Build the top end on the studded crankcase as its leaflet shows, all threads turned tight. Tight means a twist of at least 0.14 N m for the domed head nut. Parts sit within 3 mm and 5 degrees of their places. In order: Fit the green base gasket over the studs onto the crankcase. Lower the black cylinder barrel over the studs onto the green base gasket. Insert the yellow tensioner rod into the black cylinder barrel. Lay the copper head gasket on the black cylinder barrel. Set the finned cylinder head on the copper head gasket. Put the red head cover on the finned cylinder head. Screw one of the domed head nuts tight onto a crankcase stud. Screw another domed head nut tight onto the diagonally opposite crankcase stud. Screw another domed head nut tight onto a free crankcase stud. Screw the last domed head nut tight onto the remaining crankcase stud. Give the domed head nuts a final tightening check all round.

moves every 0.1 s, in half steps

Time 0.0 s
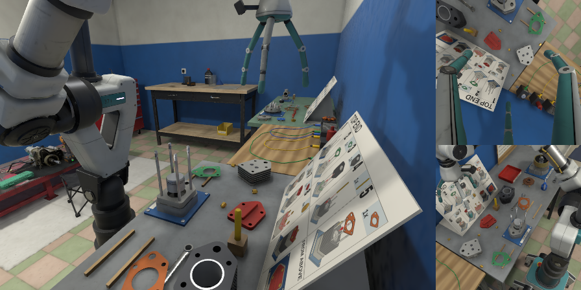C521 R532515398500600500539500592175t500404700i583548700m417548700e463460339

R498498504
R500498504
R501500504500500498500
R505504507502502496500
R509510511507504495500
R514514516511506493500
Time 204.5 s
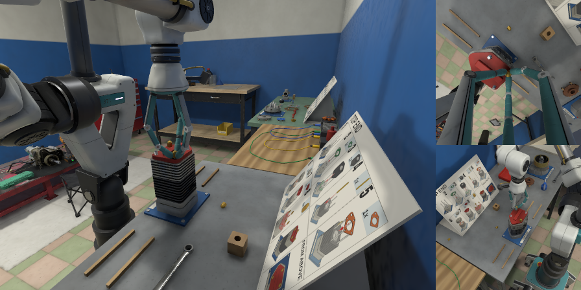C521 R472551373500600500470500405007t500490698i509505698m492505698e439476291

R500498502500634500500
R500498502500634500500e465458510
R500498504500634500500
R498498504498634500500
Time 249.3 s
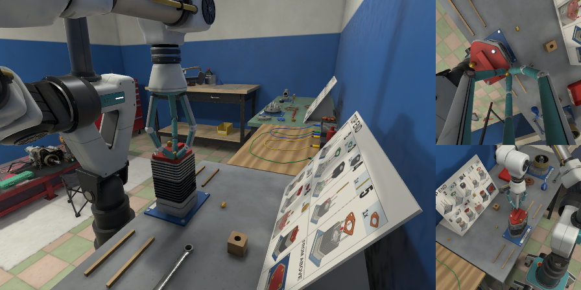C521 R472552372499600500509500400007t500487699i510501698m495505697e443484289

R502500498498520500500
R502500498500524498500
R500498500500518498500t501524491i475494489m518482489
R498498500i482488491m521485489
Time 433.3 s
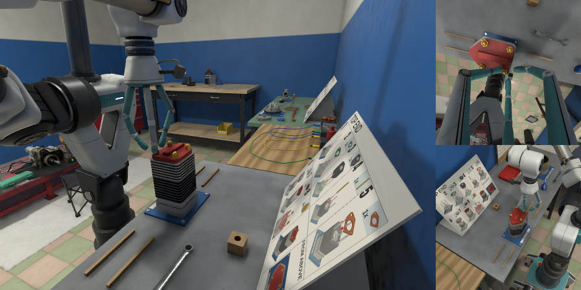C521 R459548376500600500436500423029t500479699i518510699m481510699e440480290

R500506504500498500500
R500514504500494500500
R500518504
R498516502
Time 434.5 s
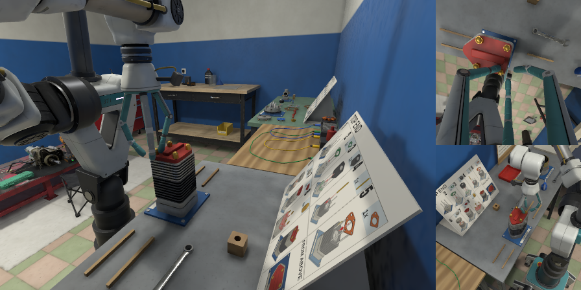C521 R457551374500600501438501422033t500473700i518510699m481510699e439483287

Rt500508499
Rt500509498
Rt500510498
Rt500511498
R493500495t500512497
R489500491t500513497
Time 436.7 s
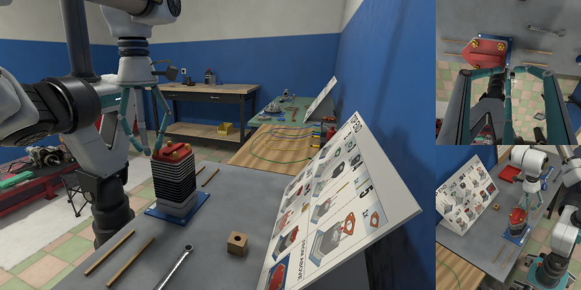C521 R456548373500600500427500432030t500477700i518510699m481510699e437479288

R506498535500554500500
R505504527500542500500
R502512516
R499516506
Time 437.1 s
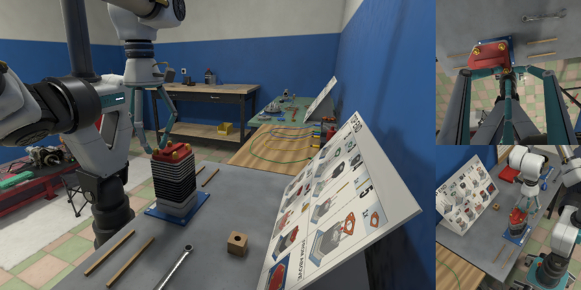C521 R457549378500600500411500455029t500478700i518510699m481510699e439475292

R498514502
R498508502
R498504502
hold
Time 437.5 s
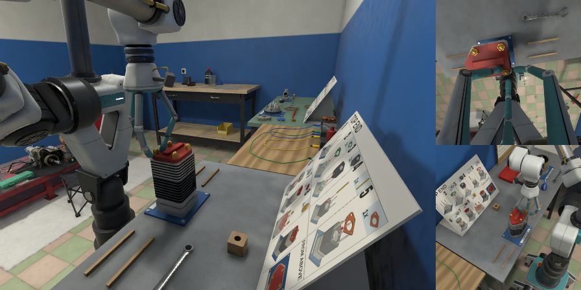C521 R457551378500600500411500455029t500478700i518510699m481510699e439476292

hold
hold
R494496501
R488496499
R480496496
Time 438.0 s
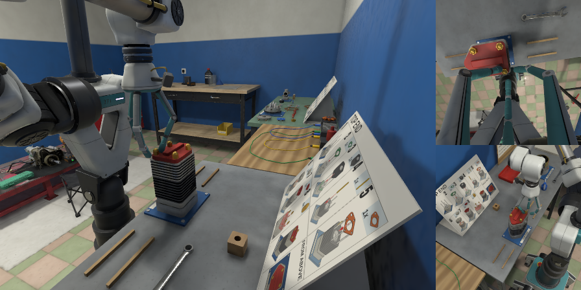C521 R457551378500600500411500455030t500478700i518510699m481510699e439476291

R477498493
R471498488e470502482
R469498488t500507498
R473498491t500512497
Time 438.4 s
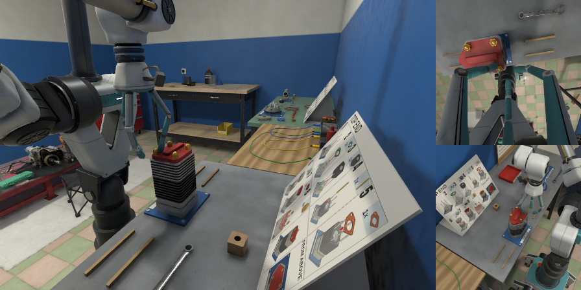C521 R453551376501600500411501455039t500463702i518510699m481510699e435476289

Rt500519496
Rt500524495
Rt500528494
R486500496t500530493
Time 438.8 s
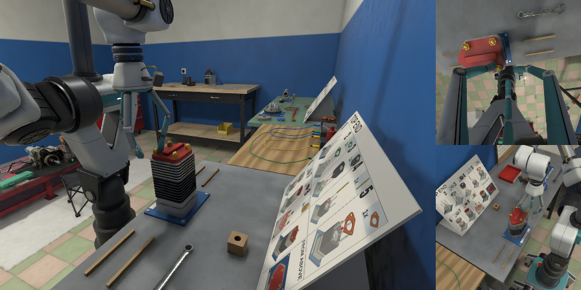C521 R453551376501600501411501455040t500463702i518510699m481510699e433476288

Rt500533492
R481500494t500535492
R473500489498500502500
R463498485
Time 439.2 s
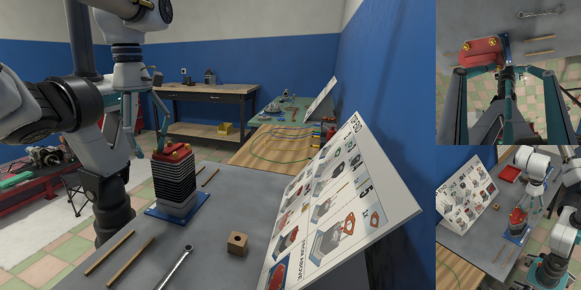C521 R452551376501600501411502455040t500462702i518510699m481510699e433476288

R458498483t500535491
R454500480
R452500478
R454500478
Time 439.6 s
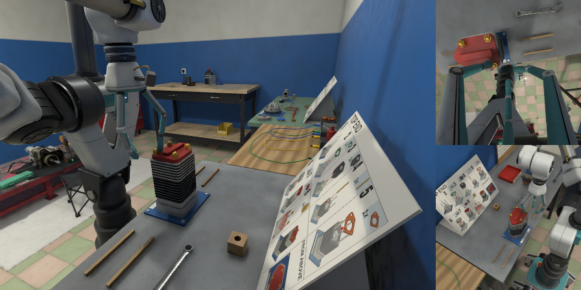C521 R450550375502600501411502455047t500452702i518510699m481510699e429477286

hold
hold
hold
R463500485497514506500
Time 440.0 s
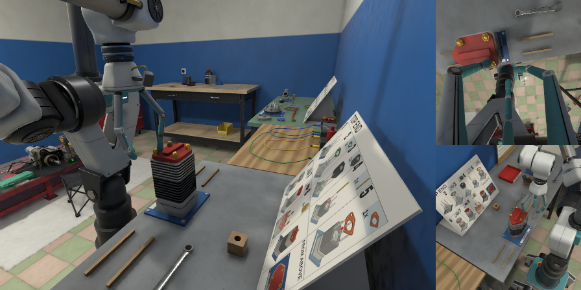C521 R449550374502600501410502456050t500448703i518510699m481510699e428477285

R459500487497528506500
R459500489497536506500
R461500487498540504500
R463500487498542504500
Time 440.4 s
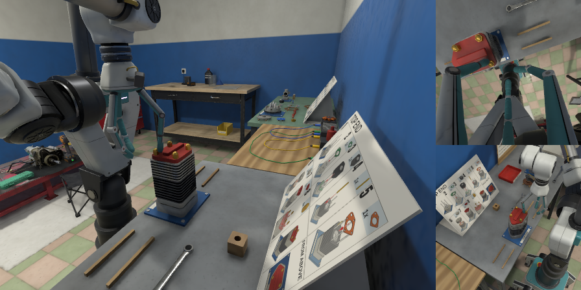C521 R447550376502600501403502475053t500443702i518510699m481510699e427475285

R463500485498542504500t500555491e481480506
R464500481497532506500
hold
Rt500498501
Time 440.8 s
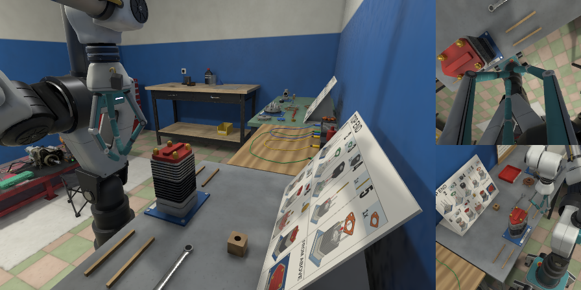C521 R441551372501600501400501492017t500498693i518510699m481510699e423473285

Rt500484505
Rt500483505
R503496510498500500500
hold
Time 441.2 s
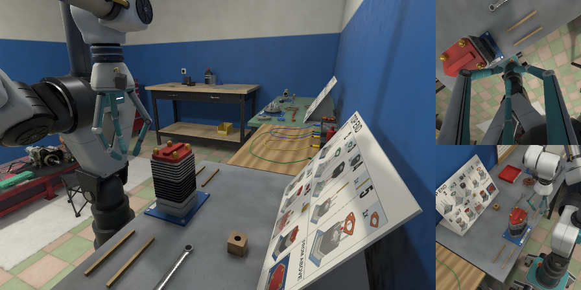C521 R443551373500600500400500492029t500479699i518510699m481510699e425472287

R502492502500492500500
R502482500500476500500
R510476499500456500500
R526476499500434500500
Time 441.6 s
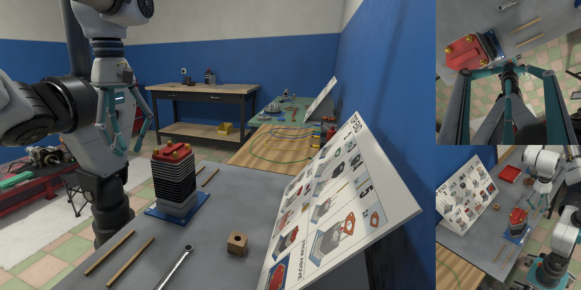C521 R444548373500600500404500474029t500479699i518510699m481510699e426473287

R542482499500420500500e533536492
R555490499500412500500e539538497
R559494499498410500500
R561498499498408498500
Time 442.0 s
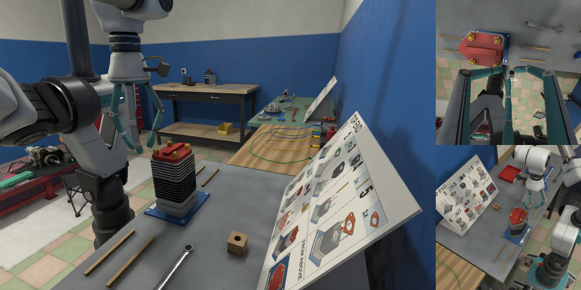C521 R454546372499600500432500427029t500479699i518510699m481510699e434479286

R563498500500408498500
R563498500500410500500e542546501
R557498499500414500500e532540498
R548498500500420500500
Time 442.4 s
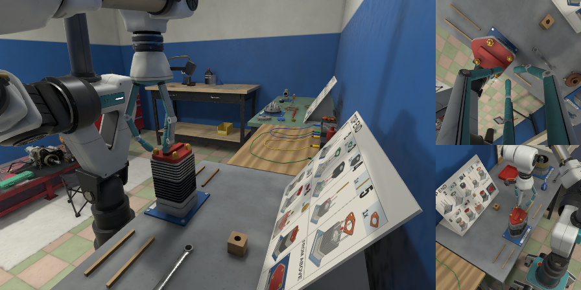C521 R465546371499600500481500402029t500479699i518510699m481510699e442487287

R542502501500438498500
R540506501498464498500
R530508502498484498500
R516504502
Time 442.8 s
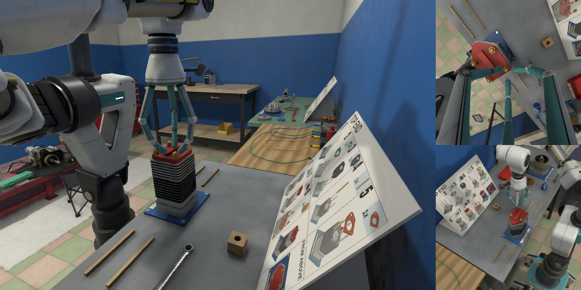C521 R472547371500600500503500400029t500479699i518510699m481510699e447491288

hold
hold
R500498504
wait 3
R500506502500498500500
